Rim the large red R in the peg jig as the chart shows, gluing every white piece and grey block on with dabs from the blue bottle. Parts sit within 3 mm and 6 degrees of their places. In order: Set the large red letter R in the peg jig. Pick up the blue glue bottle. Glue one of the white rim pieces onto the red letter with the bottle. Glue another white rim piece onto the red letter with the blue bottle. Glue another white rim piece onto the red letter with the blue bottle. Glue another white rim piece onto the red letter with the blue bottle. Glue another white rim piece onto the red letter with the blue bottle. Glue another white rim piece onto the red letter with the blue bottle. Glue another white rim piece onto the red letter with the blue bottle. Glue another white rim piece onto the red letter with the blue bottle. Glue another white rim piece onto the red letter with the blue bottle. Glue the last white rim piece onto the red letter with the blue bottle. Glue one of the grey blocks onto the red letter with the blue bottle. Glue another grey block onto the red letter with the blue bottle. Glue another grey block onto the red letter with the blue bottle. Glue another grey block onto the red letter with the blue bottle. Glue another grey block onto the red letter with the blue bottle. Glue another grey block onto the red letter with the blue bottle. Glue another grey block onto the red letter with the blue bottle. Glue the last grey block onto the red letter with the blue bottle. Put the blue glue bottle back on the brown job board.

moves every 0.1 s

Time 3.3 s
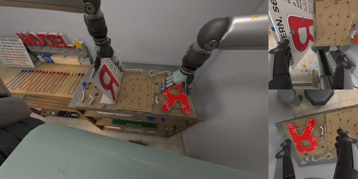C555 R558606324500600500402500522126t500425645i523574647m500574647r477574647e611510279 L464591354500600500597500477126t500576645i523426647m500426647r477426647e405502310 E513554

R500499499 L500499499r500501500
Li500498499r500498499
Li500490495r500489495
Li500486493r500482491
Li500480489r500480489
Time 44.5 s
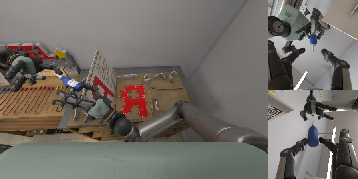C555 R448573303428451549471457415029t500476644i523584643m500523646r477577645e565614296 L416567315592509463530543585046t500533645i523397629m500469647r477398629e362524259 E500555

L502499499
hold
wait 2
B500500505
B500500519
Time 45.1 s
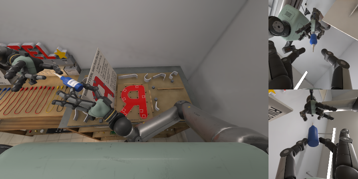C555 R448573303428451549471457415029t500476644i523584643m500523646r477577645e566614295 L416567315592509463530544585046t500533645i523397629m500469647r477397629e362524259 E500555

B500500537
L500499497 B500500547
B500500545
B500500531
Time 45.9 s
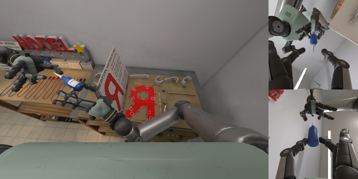C555 R448573303428451549471457415029t500476644i523584643m500523646r477577645e565614296 L416567315592509463530544585046t500533645i523397629m500469647r477397629e362524258 E500555

hold
hold
B500500496
B500500486
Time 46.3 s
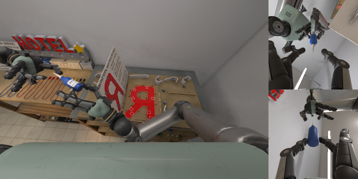C555 R448573303428451549471457415029t500476644i523584643m500523646r477577645e565614297 L416567315592509463530543585046t500533645i523397629m500469647r477397629e363524258 E500555

R503499500 B500500473
B500500460
B500500448
B500500439
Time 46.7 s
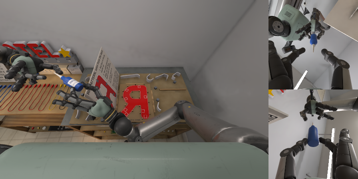C555 R448573303428451549471457415029t500476644i523584643m500523646r477577645e564614298 L416567315592509463530543585046t500533645i523397629m500469647r477397629e362524255 E500555

B500500432
B500500427
B500500426
B500500426
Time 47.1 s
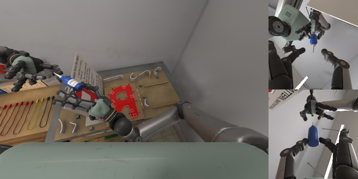C555 R448573303428451549471457415029t500476644i523584643m500523646r477577645e563614298 L416567315592509463530543585046t500533645i523397629m500469647r477397629e361524255 E500555

B500500429
B500500434
B500500444
B500500454
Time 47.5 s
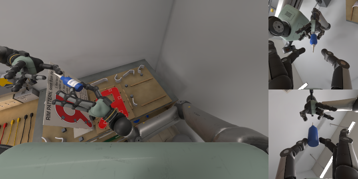C555 R448573303428451549471457415029t500476644i523584643m500523646r477577645e564614297 L416567315592509463530544585046t500533645i523397629m500469647r477397629e361524256 E500555

B500500466
B500500478
hold
hold
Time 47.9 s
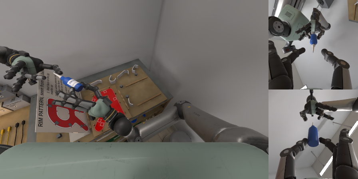C555 R448573303428451549471457415029t500476644i523584643m500523646r477577645e565614296 L416567315592509463530543585046t500533645i523397629m500469647r477397629e362524259 E500555

B500500500
Re497493507
R502499499e491484517
Re486478522
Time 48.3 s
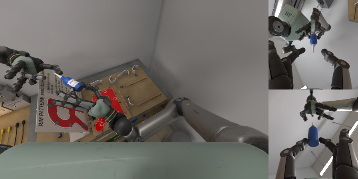C555 R448573303428451549471457415029t500476644i523584643m500523646r477577645e564611299 L416567315592509463530543585046t500533645i523397629m500469647r477397629e362524259 E500555

R501499498e483475522
Re482475520
Re483477517
R501502498500501496500e491484511 L496498496502500504500t500496500m500503500
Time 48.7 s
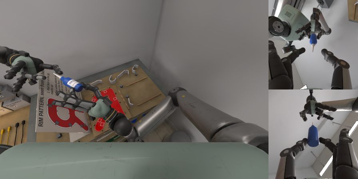C555 R448574303428451549471457415029t500476644i523584643m500523646r477577645e557601308 L416567315592509463530543585046t500533645i523397629m500469647r477397629e363524258 E500555

R501507497499502489500e501490507 L486497494505499512500t500493500m500507500
R501514496498502481500e508491507 L473496490510498521500t500490500m500510500
R501522496498502472500e510485510 L460494485514497530500t500494500m500504500
R500527496498500465500e508473515 L452495481517496537500t500495499i500502502m500506499r500502502
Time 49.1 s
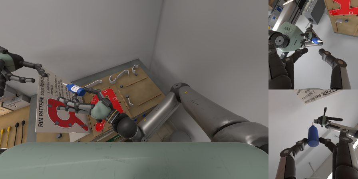C555 R447582302417479552455467417029t500476644i523584643m500523646r477577645e559596311 L402567311584546471512536592030t500525645i523397629m500477647r477397629e372502254 E500555

R499529495497497462500e513467517 L449498478518496540500t500498500i500500499m500502500r500500501
R499525496498496467500 L456503479515497534500t500495500m500505500
R501516498499497479500 L474506484509499522500t500497499i500500499m500503499
R500510499499497487500 L487510489505500513500t500499500m500501500
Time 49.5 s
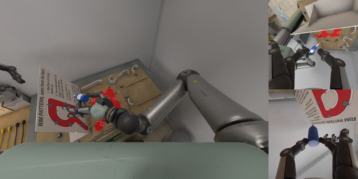C555 R446592302414515549449485415029t500476644i523584643m500523646r477577645e562581319 L385570305558581487496519598022t500521645i523401632m500481646r477399630e388483243 E500555

R499508499499497490500 L492511492503499509500r500499499
R500507498499497490500e508456510 L494510491503499508500t500497499i500497497m500504499r500500499e499500490
R501507496499497491500e507456508 L495508489503499508500t500500501i500496496m500500501r500499498e497502488
R502508496499497491500e507463505 L495508489503500508500t500499500m500501500e497502488
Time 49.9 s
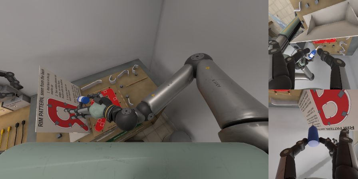C555 R446595301415528545451492413029t500476644i523584643m500523646r477577645e566564322 L382575301548587492492514599021t500521645i523402633m500482646r477401633e389482237 E500555

R501508496499497491500e505476502 L494509489503500507500t500496499i500497497m500505498r500498498e497502489
R501509498499497490500e500484501 L495511489503499507500t500499500i500496496m500499500r500496496e495504488
R501512499498496488500e494485501 L498516489501499506500m500499501r500496496e491508488
R501513499498494487500e488483501 L501520487500500504500i500496497e487512489
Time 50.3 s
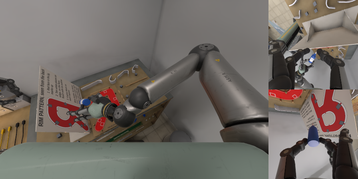C555 R445600301418541540455498411029t500476644i523584643m500523646r477577645e565555323 L380582297540592495490510599019t500519645i523403634m500483646r477402633e386484231 E500555

R501513500498494486500 L502521486500500504500e486515488
R501513500498494485500 L502521486501500504500e485516487
R501513498498493485500 L503522485501500504500i500496496r500496496e484518487
R500520497497488479500 L505534478500500505500e482522485
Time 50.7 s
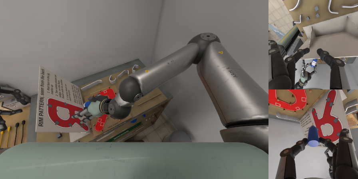C555 R446606301425559530466504406029t500476644i523584643m500523646r477577645e559546324 L380592291535594496490508599020t500520645i523400632m500482647r477402633e380491224 E500555

R498528497495482472500 L507549471499499505500i500496497
R496534498492479471500 L508557467499499506500i500497498
R496537498491479474500 L508558467499500506500i500496497r500496496
R499533498493485483500 L509558467499500506500i500499499
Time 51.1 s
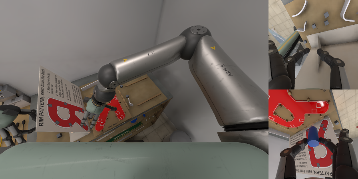C555 R444622300450587503496502400029t500476644i523584643m500523646r477577645e548540322 L383617277527596494488509599020t500520645i523398630m500482647r477403634e374500220 E500555

R501526498497493492500 L509556467500499507500
R503516498499497498500 L509555467500499507500
R502504498500499500500 L508553468500500506500r500496497
L506542474499500505500
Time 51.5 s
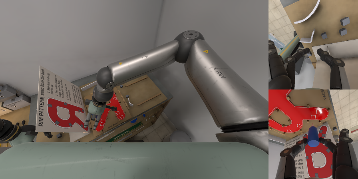C555 R444628300454589500500500400029t500476644i523584643m500523646r477577645e545544322 L386642263519598494487509599020t500520645i523398629m500482647r477402633e367509222 E500555

L504530481499500504500
R501500499 L502515490r500496496
hold
Lr500496497
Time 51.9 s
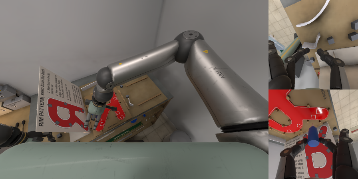C555 R445628300454589500500500400029t500476644i523584643m500523646r477577645e545544322 L387648260516598493487509599020t500520645i523398629m500482647r477401632e365513224 E500555

Lr500497498
Lr500496497
Lr500499499
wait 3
L500499500
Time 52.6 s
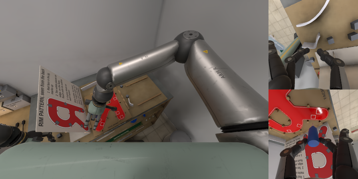C555 R445628300454589500500500400029t500476644i523584643m500523646r477577645e545544322 L387648260516598493487509599020t500520645i523398629m500482647r477398629e365513224 E500555

hold
hold
hold
R505506504 L501503500
